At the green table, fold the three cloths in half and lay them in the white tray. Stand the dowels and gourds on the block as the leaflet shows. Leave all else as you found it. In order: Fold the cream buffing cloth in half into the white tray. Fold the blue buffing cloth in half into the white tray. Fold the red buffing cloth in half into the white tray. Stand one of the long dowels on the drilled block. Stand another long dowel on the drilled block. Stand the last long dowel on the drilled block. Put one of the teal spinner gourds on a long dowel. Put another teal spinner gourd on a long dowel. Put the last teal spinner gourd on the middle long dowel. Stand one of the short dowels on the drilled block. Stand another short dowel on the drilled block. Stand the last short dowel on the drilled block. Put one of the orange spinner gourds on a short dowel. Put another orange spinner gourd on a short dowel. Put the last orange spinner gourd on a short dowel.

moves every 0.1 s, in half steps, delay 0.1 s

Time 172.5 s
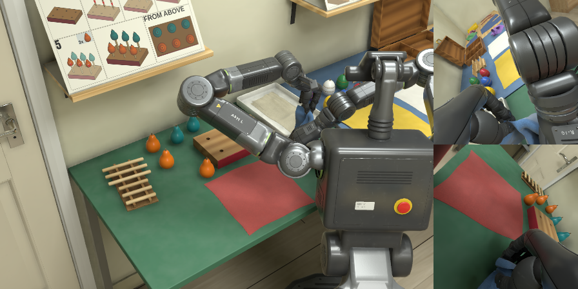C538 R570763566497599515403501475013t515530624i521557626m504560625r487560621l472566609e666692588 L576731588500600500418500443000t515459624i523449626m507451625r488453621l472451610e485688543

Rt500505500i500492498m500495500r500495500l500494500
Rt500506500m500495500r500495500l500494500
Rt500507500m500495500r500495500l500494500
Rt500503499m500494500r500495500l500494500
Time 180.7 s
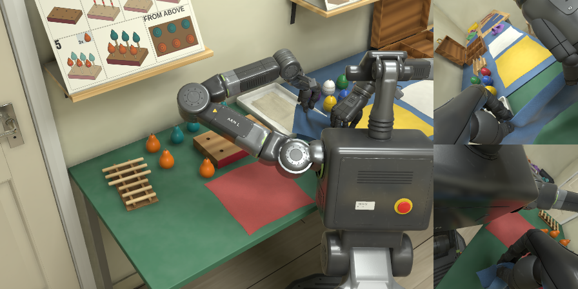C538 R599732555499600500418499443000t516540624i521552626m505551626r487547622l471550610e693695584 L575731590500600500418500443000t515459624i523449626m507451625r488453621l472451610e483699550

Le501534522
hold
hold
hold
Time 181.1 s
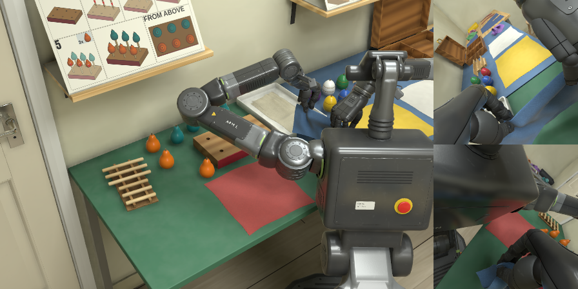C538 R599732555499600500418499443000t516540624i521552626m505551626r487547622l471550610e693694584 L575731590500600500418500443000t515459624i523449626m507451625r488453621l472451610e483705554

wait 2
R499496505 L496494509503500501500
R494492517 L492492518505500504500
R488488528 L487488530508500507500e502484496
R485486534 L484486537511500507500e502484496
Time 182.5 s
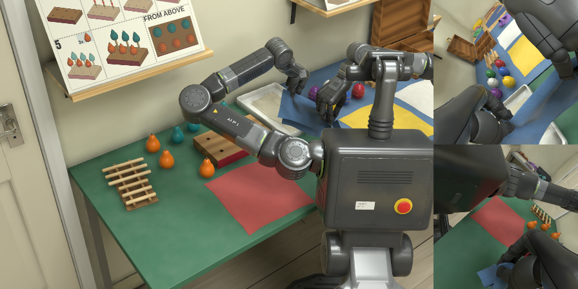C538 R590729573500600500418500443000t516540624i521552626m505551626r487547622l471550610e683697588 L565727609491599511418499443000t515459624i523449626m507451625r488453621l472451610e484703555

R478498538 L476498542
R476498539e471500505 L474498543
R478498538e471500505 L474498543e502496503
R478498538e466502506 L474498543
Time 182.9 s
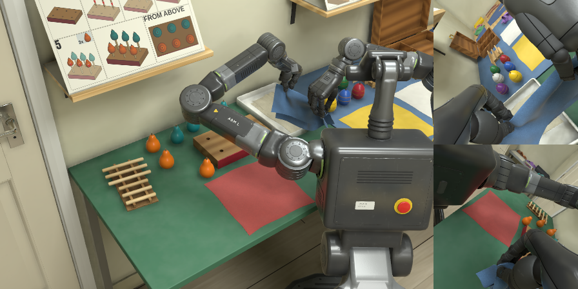C538 R585729582500600500418500443000t516540624i521552626m505551626r487547622l471550610e677698589 L560727617491599511418499443000t515459624i523449626m507451625r488453621l472451610e485703556

R478498538e468504505 L474496543
R478498538e464504505 L474498543
R476500539e465506504 L474500543
R476500539e463504503 L474500543
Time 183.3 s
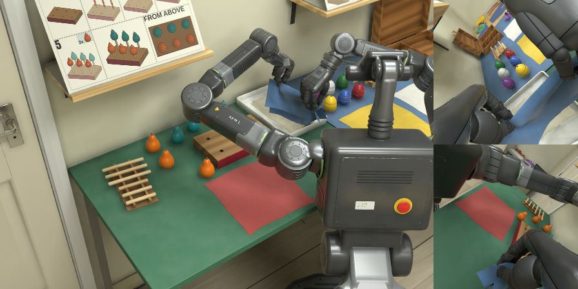C538 R580729591500600500418500443000t516540624i521552626m505551626r487547622l470551610e671699590 L555727626491599511418499443000t515459624i523449626m507451625r488453621l472451610e486703557

R475500537e462502501 L474498543
R477498536e459502501 L473498541e509496511
R477498536e459494496 L471498542e511488507
R477498536e457484493 L473498541
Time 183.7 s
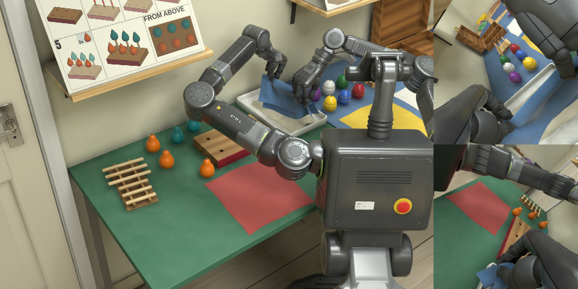C538 R574729599500600500418500443000t516540624i521552626m505551626r487547622l470551610e663699591 L550728635491599511418499443000t515459624i523449626m507451625r488453621l472451610e487703560

R475500537e452490493 L473498541
R474500536e450502494 L473502541
R482500529e454504496 L478500534
R488498519l502498499 L483498523
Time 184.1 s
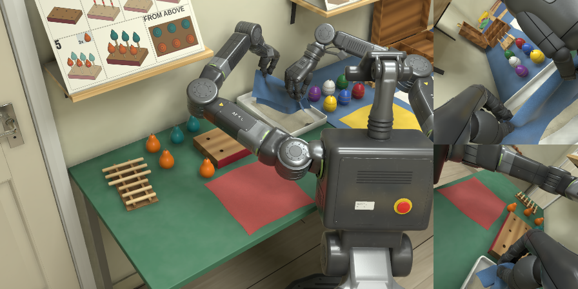C538 R569730607500600500418500443000t516540624i521552626m505551626r487547622l470551610e653698589 L544728643491599511418499443000t515459624i523449626m507451625r488453621l472451610e490702562

R497498506 L491496512
hold
hold
R502498496
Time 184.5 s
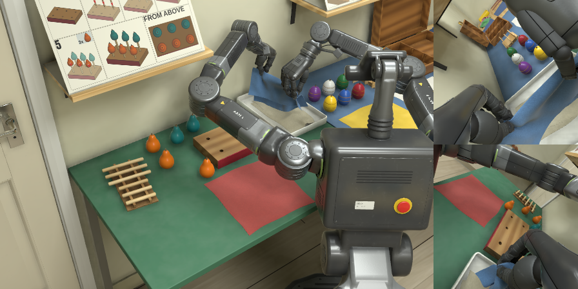C538 R567730610500600500418500443000t516540624i521552626m505551626r487547622l470551610e649698589 L542728646491599511418499443000t515459624i523449626m507451625r488453621l472451610e491701564

hold
hold
hold
hold
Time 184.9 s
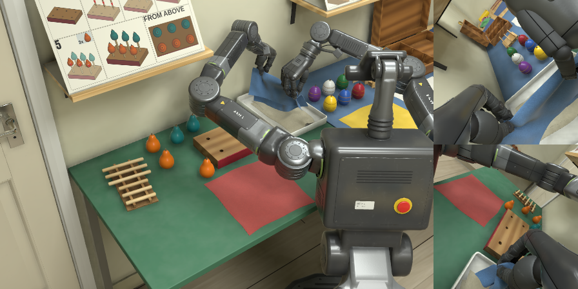C538 R567730610500600500418500443000t516540624i521552626m505551626r487547622l470551610e649698589 L542728646491599512418499443000t515459624i523449626m507450625r488453621l472451610e491701564

hold
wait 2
R511498487 L507496489
R522498474 L518496478499500498500
R534496462 L531494466498502497500
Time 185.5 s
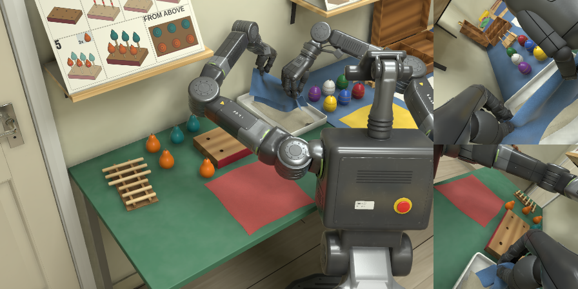C538 R568730609500600500418500443000t516540624i521552626m505551626r487547622l471550610e650698589 L543728645491599511418499443000t515459624i523449626m507451625r488453621l472451610e490701563

R541496455 L539494459498502497500
R546498452e564494503 L542496457496500498500
R546500452e564496500 L542496457495500496500
R549498453e563492496 L544496456495500496500
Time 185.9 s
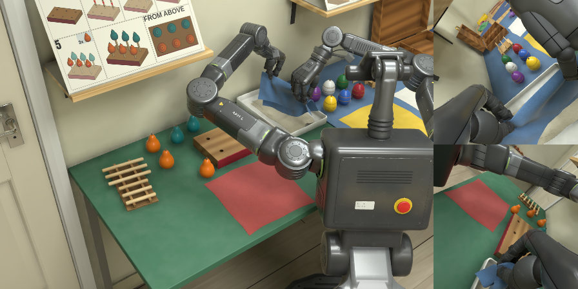C538 R576730601500600500418500443000t516540624i521552626m505551626r487547622l471550610e662697590 L551728637494599509418500443000t515459624i523449626m507451625r488453621l472451610e489701561

R549498453 L543496459495500496500
R550498455 L545496458496500498500
R550500455 L548498459495500496500
R549500458 L547496461495500496500
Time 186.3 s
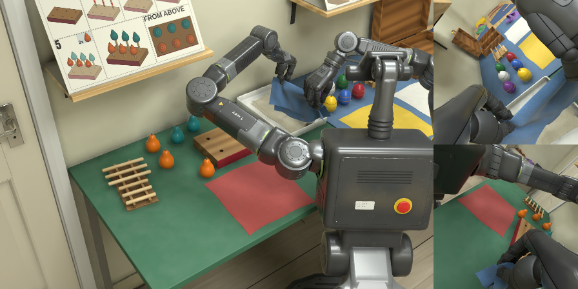C538 R585730592500600500418500443000t516540624i521552626m505551626r487547622l471550610e675696589 L560728628496600506418500443000t515459624i523449626m507451625r488453621l472451610e489700560

R549500458 L547496461495500496500
R551500457e554496485 L547498461496500498500
R553498456e555494482 L549498460496500498500
R552498458e554496481 L549498460496500498500
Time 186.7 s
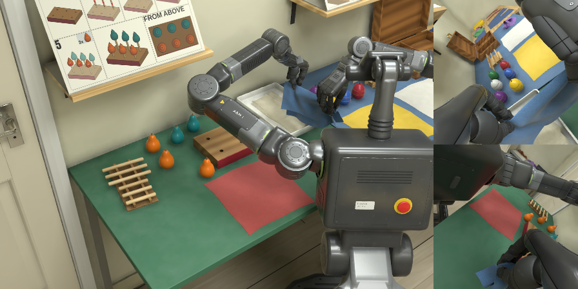C538 R595730584500600500418500443000t516540624i521552626m505552626r487547622l471550610e686696587 L570728620499600503418500443000t515459624i523449626m507451625r488453621l472451610e490698561

R552500458 L550498462e512494514
R553502460 L551498464
R554506462 L551502464
R555508464 L552502466
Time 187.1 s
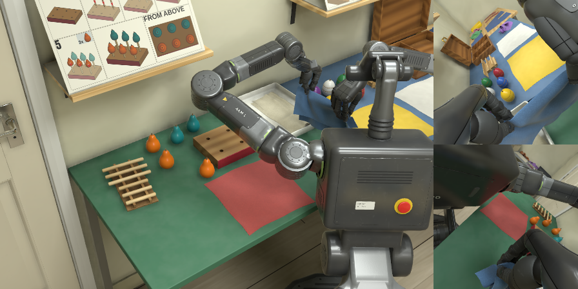C538 R605730577500600500418500443000t516540624i521552626m505552626r487547622l471550610e697696583 L580728613499600501418500443000t515459624i523449626m507451625r488453621l472451610e492696563

R555508464 L554502466
R556510465e556510470 L554502469499500498500
R555510468 L554504469
R555512468 L555506471
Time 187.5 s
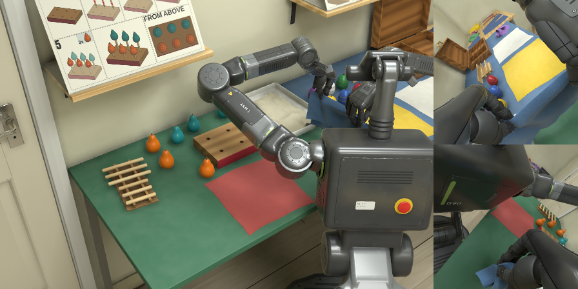C538 R616732570500600500418500443000t516540624i521552626m505552626r487547622l471550610e708699578 L591729606500600501418500443000t515459624i523449626m507451625r488453621l472451610e497691566

R554512469 L553504472e535484524
R544510477 L543502478
R531506482 L529502483
R516502488 L516500491
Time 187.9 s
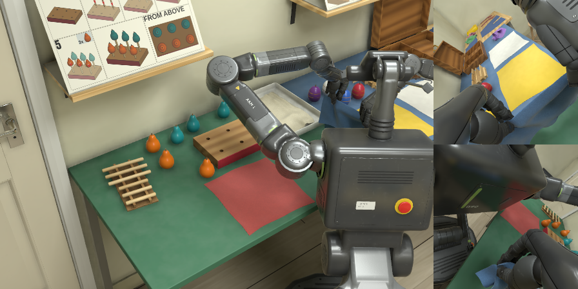C538 R626735566500600500418500443000t516540624i521552626m505552626r487547622l472550610e717702572 L601730601500600501418500443000t515459624i523449626m507451625r488453621l472451610e503688570

R506500494
hold
hold
hold
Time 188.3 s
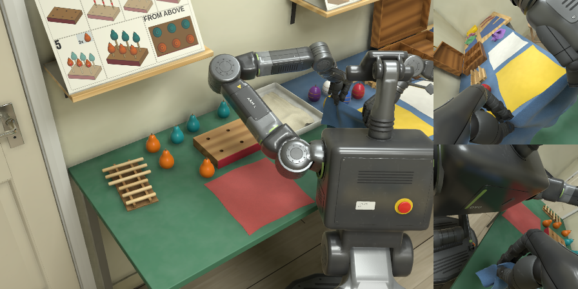C538 R627735565500600500418500443000t516540624i521552626m505552626r487547622l472550610e719703570 L602730600500600501418500443000t515459624i523449626m507451625r488453621l472451610e505687571

hold
R501504497 L499504498
R501510497 L499512498
R501518497 L501520497
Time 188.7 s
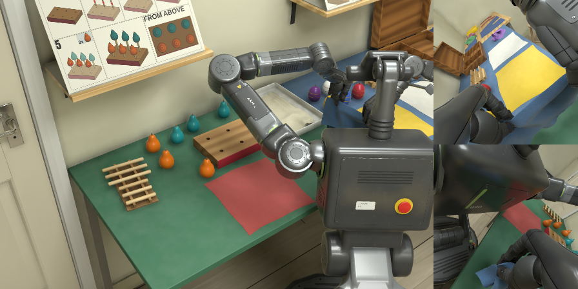C538 R627735565500600500418500443000t516540624i521552626m505552626r487547622l472550610e719703570 L602731600500600501418500443000t515459624i523449626m507451625r488453621l472451610e505687571

R499522498 L502524496
R498524497e502504499 L502526496
R500524496 L500528496
R500524496 L494528494
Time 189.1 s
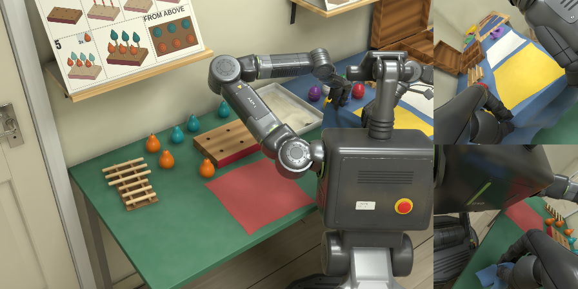C538 R627740565500600500418500443000t516540624i521552626m505552626r487547622l472549609e720705570 L603736600500600501418500443000t515459624i523449626m507451625r488453621l472451610e505688572

R498524497 L491524492
R498522497 L485520490
R498522497 L481518488e480518493
R496520493 L480516486e479518491
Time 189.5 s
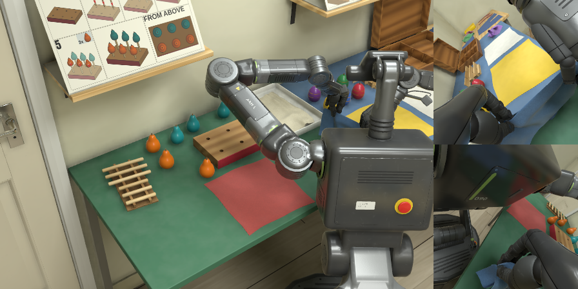C538 R627745564500600500418500443000t516540624i521552626m505552626r487547622l472549610e720707571 L601741598500600501418500443000t515459624i523449626m507451625r488453621l472451610e503690571

R492520491 L479516484e478518490
R490516487 L478514485
R487514485 L478512485
R484512484 L478512485
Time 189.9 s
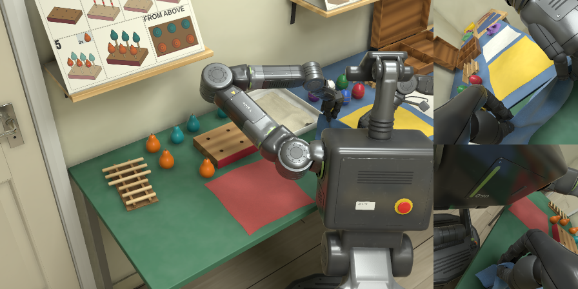C538 R625749563500600500418500443000t516540624i521552626m505552626r487547622l472550610e719708572 L597745596500600501418501443000t515459624i523449626m507451625r488453621l472451610e499693569

R485512481 L478514485
R486510483 L478516485
R486510483 L479516487497502499500
R483512482 L480516489
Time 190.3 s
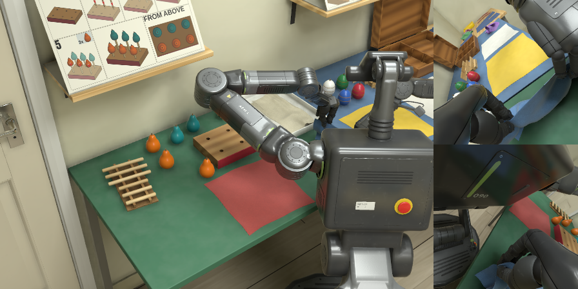C538 R621752560500600500418500443000t516540624i521552626m505552626r487547622l471550610e717709574 L592748592500600501418501443000t515459624i523449626m507451625r488453621l472451610e495695566

R484512484e487496510 L480518489497502499500
R486512483e486494508 L480518489497504499500
R487512485 L481518488496504498500
R487514485 L481518488496504498500
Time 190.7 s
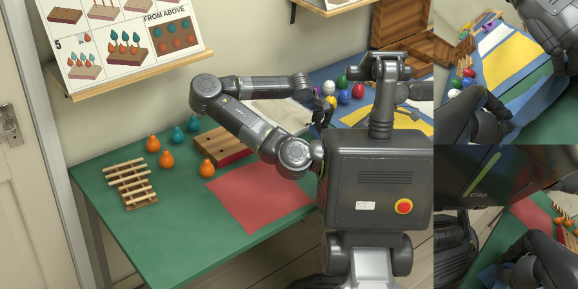C538 R618755558500600500418500443000t516540624i521553626m505552626r487547622l471550610e713708577 L589752590501600498416500445000t515459624i523449626m507451625r488453621l472451610e491699563

R487514485 L480520489496504498500
R485514486 L481520490496504498500
R485514486 L481520490496504498500
R487514485 L480518489497504499500
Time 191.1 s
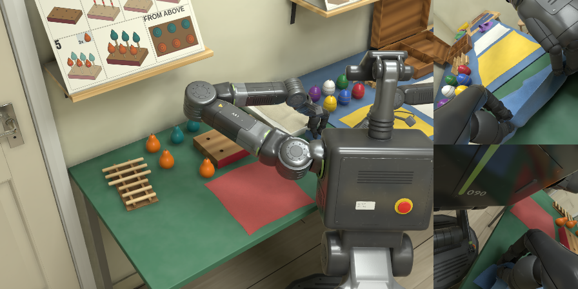C538 R614758555500600500418500443000t516540624i521553626m505552626r487547622l471550610e710708579 L585757587503600495415500447000t515459624i523449626m507451625r488453621l472451610e487703559

R487514485 L480518489497504499500e484510477
R487514485 L481518488496504498500
R488514486 L482518489496504498500
R490512487 L484514493497504499500
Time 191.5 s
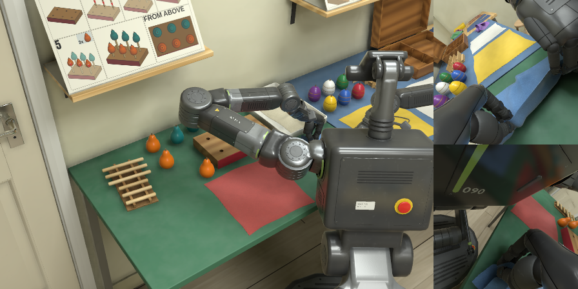C538 R611761553500600500418500443000t516540624i521553626m505552626r487547622l471550610e706709582 L581761585505600493414500449000t515459624i523449626m507451625r488453621l472451610e484705554

R495508491 L488510495
R499502494 L495504499500502500500
hold
hold
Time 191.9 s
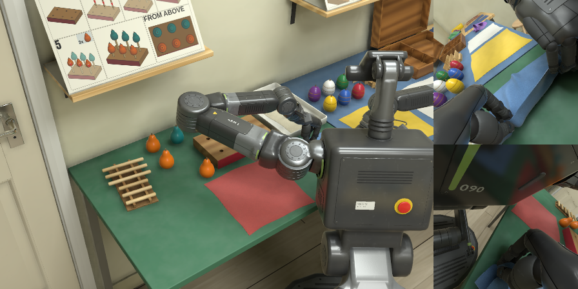C538 R610763552500600500418500443000t516540624i521553626m505552626r487547622l471550610e703709583 L580763584505600492413500451000t515459624i523449626m507451626r488453621l472451610e482707552

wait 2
Rt504532483i498480491m500492495r500503500l500501500 Lt504467482i496521490m498509495r499497501l499497500
Rt501510495i499498498m499507499r500511501l498512502 Lt501490495i498502498m498494499r499487502l497487502
Rt499482501i500521501m499521501r498530502l499525501 Lt500519501i499479501m498479501r499472501l498473501
R502498496t500471501i500528500m500525500r499529500l501526499 Lt500528501i500476500m500474501r500470501l500473500
Rt501468501i500525498m500519499r501521499l502518498 Lt500533500i499472498m500478499r501480499
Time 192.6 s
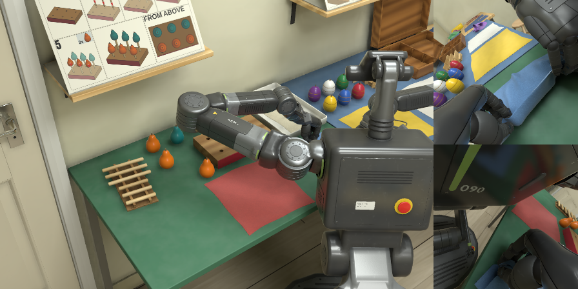C538 R610763552500600500418500443003t515541623i521557627m504559626r487559623l470562612e704709583 L579763584505600492413500451000t515459623i522444626m504444625r486441623l469439611e482708552

Rt500483500i500513498m500512499r502508498l502509498 Lt500518499i499485498m500485499r501490499l501490499
Rt500495499i500503498m500505499r501503499l501506499 Lt500505499i499494499m500493499l502494499
Rt500501500i500499500
Ri500499500
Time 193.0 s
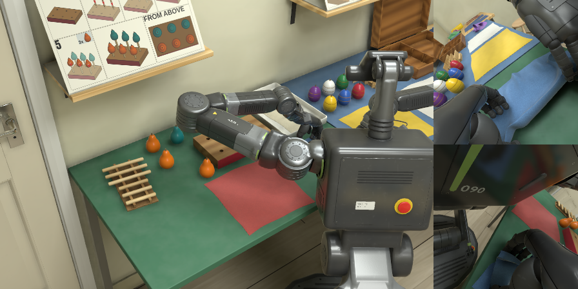C538 R610763552500600500418500443054t515512624i521581625m504580625r488580622l472581609e704709583 L579763584505600492413500451054t515488624i521419625m504420625r487420622l471419610e482708552

hold
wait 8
R501492497 L501490497
R498484497 L501482497
R498476497e499482498 L501472497
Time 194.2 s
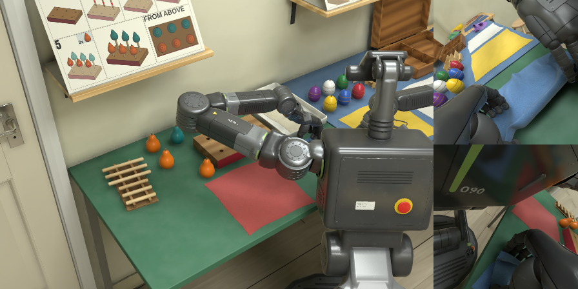C538 R610762552500600500418500443052t515513624i521580625m504580625r487581622l472583609e704709583 L579762584505600492413500451052t515487624i521419625m504419625r487419622l473417609e482707552

R498472497 L499466498
R498470497 L499462498
R499470498 L504462500501498502500
R503470501 L513468506502496503500
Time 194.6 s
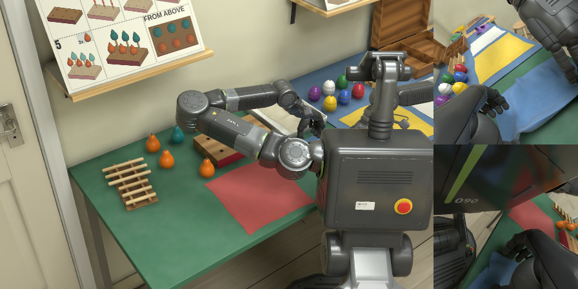C538 R609757552500600500418500443052t515513624i521580625m504581625r487581622l472583609e703706583 L579755584505600492413500451052t515487624i521419625m504419625r487419622l473417609e481706550

R506472503 L521476513505494504500
R513478506 L528486516506494503500
R519484512 L530490520506494503500
R522488515 L530492520504494502500
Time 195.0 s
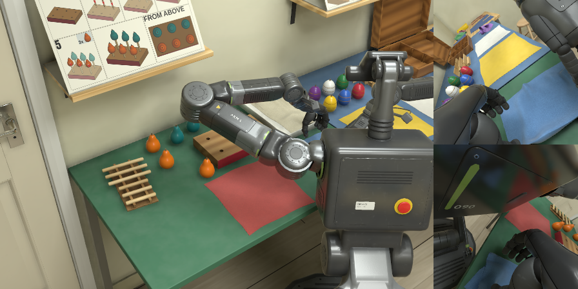C538 R610752553500600500418500443052t515513624i521580625m504581625r487581622l472583609e704704582 L583751587503600495415500447052t515487624i521419625m504419625r487419622l473417609e485700554

R523490517 L530492520504496502500e532484535
R524492514 L532494519504496502500
R524494514 L530496520
R524496514e523504484 L530496520503498501500
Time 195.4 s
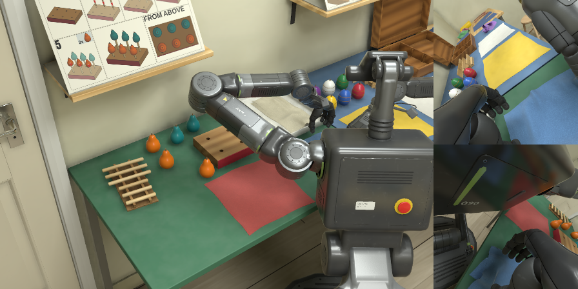C538 R615750557500600500418500443052t515513624i521580625m504581625r487581622l472583609e710706579 L589750592501600497417499445052t515487624i521420625m504419625r487419622l473417609e491696561

R522496515 L529496518505498501500
R519498512 L524498514
R514498508 L515498510503498501500
L507498505
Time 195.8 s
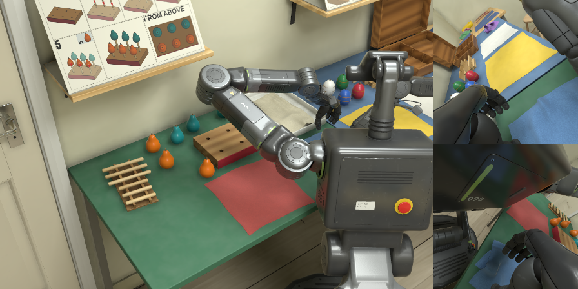C538 R619750560500600500418500443052t515513624i521580625m504581625r487581622l472583609e714707576 L594750596500600500417500444052t515487624i521419625m504419625r487419622l473417609e497693567

hold
R499498498
hold
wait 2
R498504497498500501500 L503504501
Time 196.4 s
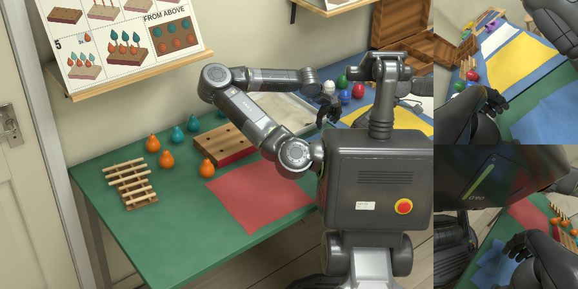C538 R620750560500600500418500443052t515513624i521580625m504581625r487581622l472583609e715707575 L595750596500600500418500443052t515487624i521419625m504419625r487419622l473417609e498692567

R497510495497500502500 L506510503502500499500
R494516494498500504500 L509516508502500496500
R494520494498500504500 L513518511504500495500
R492522493498500504500 L514520513504500495500
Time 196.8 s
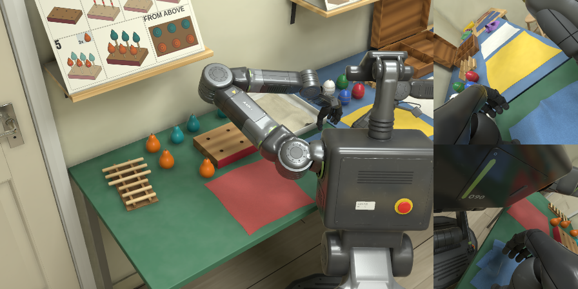C538 R619752560498600498418498443052t515513624i521580625m504581625r487581622l472583609e715709576 L596753598502600501418502443052t515487624i521420625m504419625r487419622l473417609e498693569

R492522493497500506500 L514522513502500496500
R492522493497500506500 L514522513501500495500e506524518
R493522492 L515522510503500494500
R492522491498500504500 L513520511504500495500
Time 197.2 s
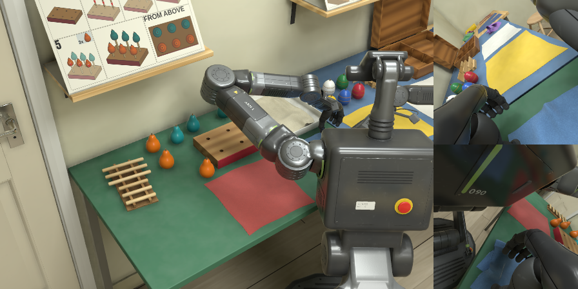C538 R617757558495600496418493443052t515513624i521580625m504581625r487581622l472583609e715713577 L599757601505600503418506443052t515487624i521420625m504419625r487419622l473417609e500696572

R491520492496500505500 L513520511504500495500
R494516494e501510502 L512516509
R496512498499502503500 L507512505
L504504502502500499500
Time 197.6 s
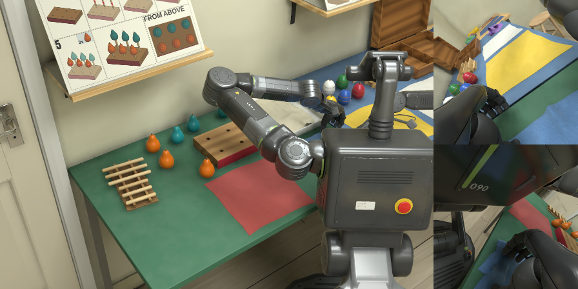C538 R615762557492600494418490443052t515513624i521580625m504581625r487581622l472583609e714717577 L602762603508600505418509444052t515487624i521420625m504419625r487419622l473417609e502700574

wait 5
R499498498
hold
hold
hold
R499500498 L499500498
R499502498 L499502498
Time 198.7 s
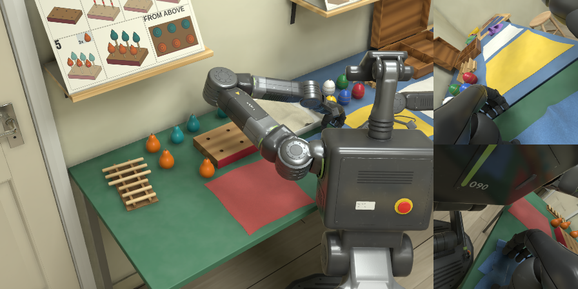C538 R615762557492599494418490444052t515513624i521580625m504581625r487581622l472583609e714717577 L602762604508600505418510444052t515487624i521420625m504419625r487419622l473417609e502700575

R501504497 L501506497
R501506497500498500500 L501506497
R501508497 L501508497
R499508498 L502508499502498499500
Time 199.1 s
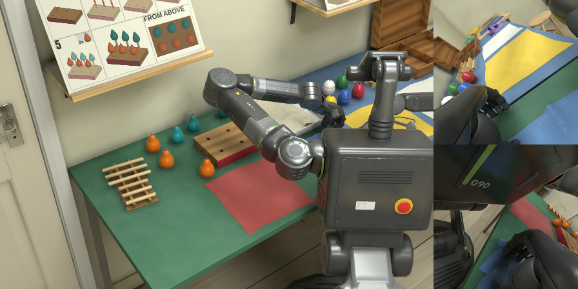C538 R615763557492599494418490443052t515513624i521580625m504581625r487581622l472583609e714717577 L602763604508600505418510444052t515487624i521420625m504419625r487419622l473417609e502701575

R499506498 L501508497
R501506497 L499506498
R502504499 L499504498
R502506499 L500506500
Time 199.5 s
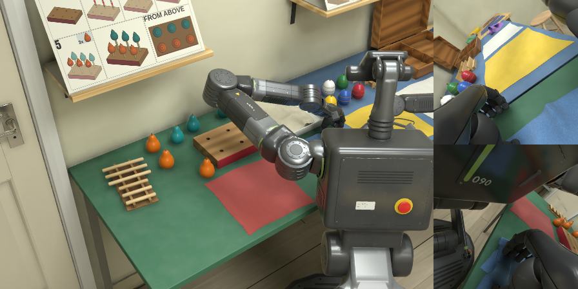C538 R615765557492599494418490443052t515513624i521580625m504581625r487581622l472583609e714718578 L602765603508599506419510443052t515486624i521420625m504419625r487419622l473417609e502702576

hold
hold
R505506501 L504506502t501500501
R509506504 L507504505
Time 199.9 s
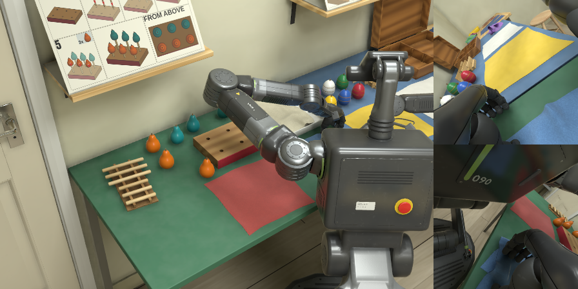C538 R615765557492600494418491443052t515514624i521580625m504581625r487581622l472583609e714718578 L603765604508600506418510443053t515487624i521420625m504419625r487419622l473417609e502702576

R512506505499500503500 L510506506
R513504506 L511506507
R513504506t499494501 L511506507t501495500
R513504506t499491501 L511506507t501492500
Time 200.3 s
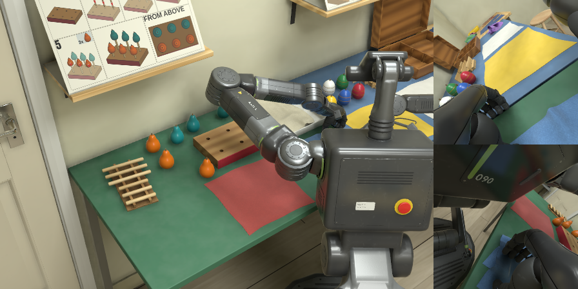C538 R617765558492599494418490443045t515521624i521580625m504581625r487581622l472583609e716719576 L604765605507600505418509443059t514494625i521420625m504419625r487419622l473417609e504701577

R514504508t499488501 L512506509t501489500
R514504508t499485501 L512506509t501486500
R515504510t499483501 L515506510t502483500
R517504509t499482501 L515506510t502481499
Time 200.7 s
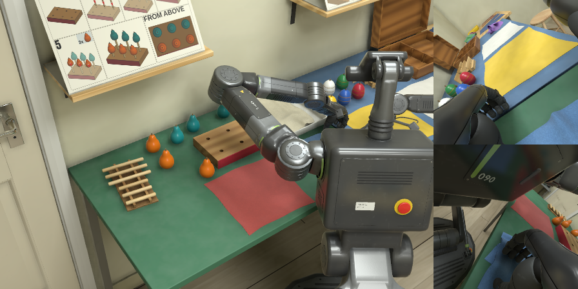C538 R619765560491599494418490443044t515521624i521580625m504581625r487581622l472583609e718720575 L606765606507600505419509443062t514497624i521420625m504419625r487419622l473417609e507701579

R517504509t500481500 L515506510t502479499
R516504507t500481500 L514504508t502478499
Rt500481500 L510504506t502480498
R506506503
